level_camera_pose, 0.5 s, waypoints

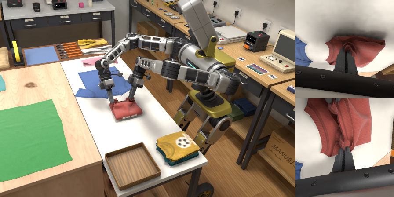R -156 860 1158, 29 83 -48, 37 -56 -74, 3. L -52 859 1203, -27 89 -36, 43 -22 -87, 4. Base. Camera 1767, 3 58 81, 100 -5 0
R461715540529583452537444426003 L487715551473589464543478413004 B500500500

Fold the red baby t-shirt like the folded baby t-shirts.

R460716541530581450536441427000 L486715552474590466543479412001
